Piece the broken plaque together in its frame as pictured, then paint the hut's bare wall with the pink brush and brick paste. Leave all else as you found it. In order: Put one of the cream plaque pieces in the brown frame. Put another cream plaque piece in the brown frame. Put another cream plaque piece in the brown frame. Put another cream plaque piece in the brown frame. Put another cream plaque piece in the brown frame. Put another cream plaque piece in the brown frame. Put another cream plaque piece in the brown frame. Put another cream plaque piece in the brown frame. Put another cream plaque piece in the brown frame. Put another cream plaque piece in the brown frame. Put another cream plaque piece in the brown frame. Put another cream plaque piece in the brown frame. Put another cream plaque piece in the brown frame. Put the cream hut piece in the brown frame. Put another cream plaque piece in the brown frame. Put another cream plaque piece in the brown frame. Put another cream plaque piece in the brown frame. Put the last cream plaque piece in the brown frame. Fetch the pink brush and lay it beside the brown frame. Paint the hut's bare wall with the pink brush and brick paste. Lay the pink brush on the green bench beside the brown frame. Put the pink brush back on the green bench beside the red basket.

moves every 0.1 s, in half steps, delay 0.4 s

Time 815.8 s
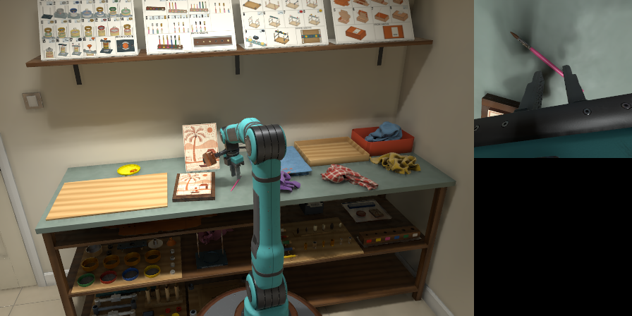C525 R493723665509599509565501424030

R501496503503484499500
hold
hold
R503518499502502501500
R506536499502504501500
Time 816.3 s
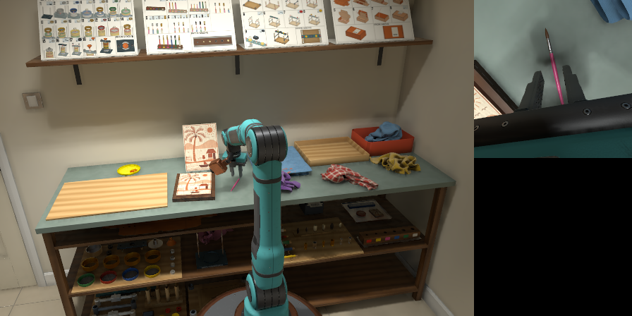C525 R494724670507598521596500471030

R506544499
R504536498
R501520498
hold
hold
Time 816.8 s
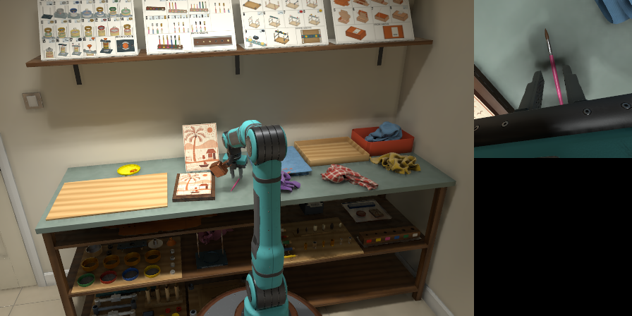C525 R494728670507597521595500470030

hold
R499498497500500500470
hold
hold
hold
R501492498497500501500
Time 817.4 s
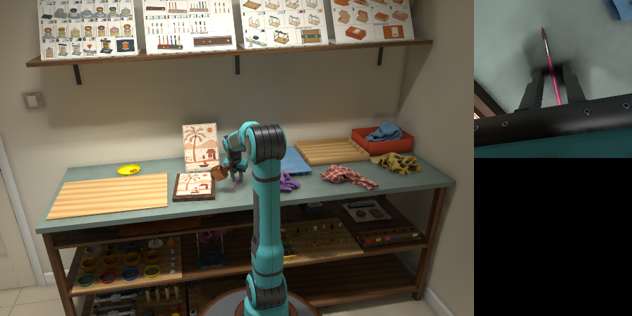C525 R495732670507597522595500470030

R501466498491502503500
R492438502481504507500
R454424508471512512500
R409430519465522513500
R373450527467530514500
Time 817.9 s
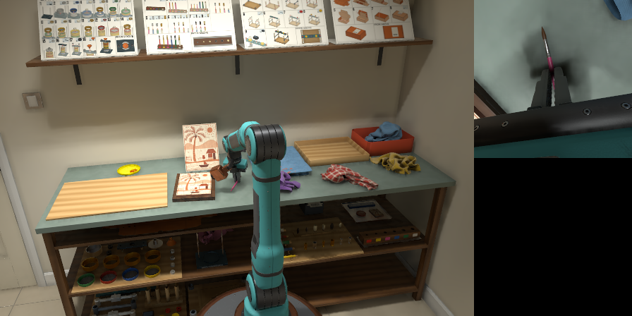C525 R495732670507598521595500470006

R356468530471534515500
R352480532476534515500
R351482534477536516500
R353484535476536518500
R355484534477536521500
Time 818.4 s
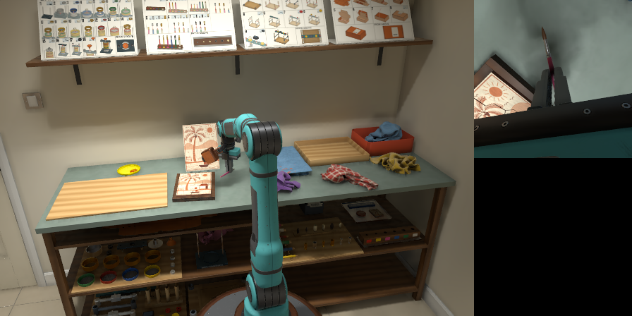C525 R482718673500600501591500458006

R357484536479536522500
R359484537481536521500
R361484538483538522500
R362484539484538525500
R362484539485538526500
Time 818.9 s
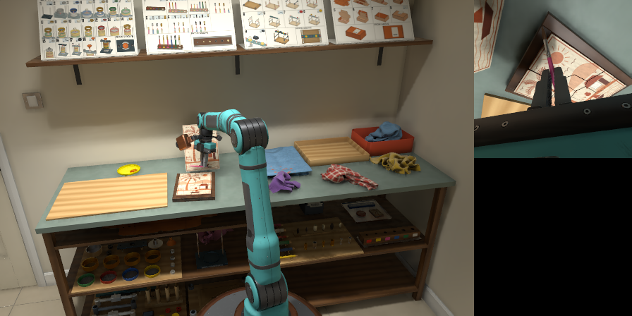C525 R446714682485597482574499433006

R365484538487536527500
R366486537488536526500
R370486537489538528500
R372486535491538528500
R373486537493538529500
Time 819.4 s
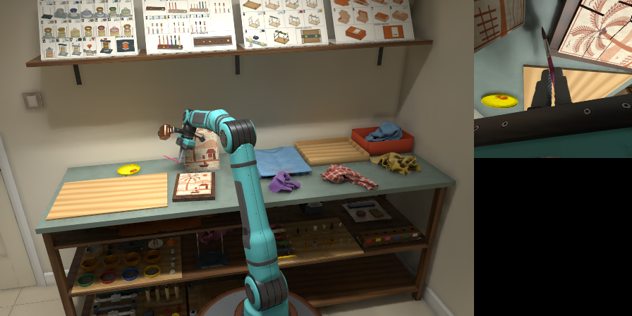C525 R415711691463590477552499415006

R374486535495536530500
R374488535495538530500
R377488531497538529500
R380492529499538531500
R391504527500536529500
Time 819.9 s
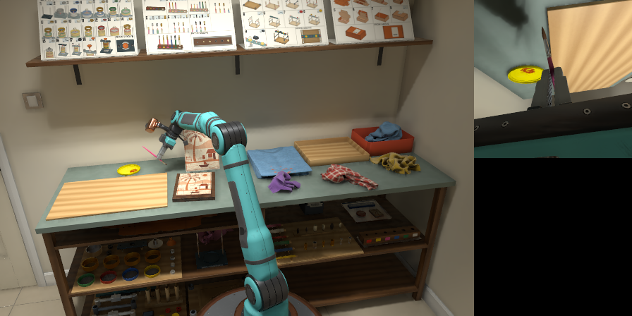C525 R389709698443580482529499404006

R408518523501534527500
R434530517503526521500
R458530509503518517500
R479518503
hold
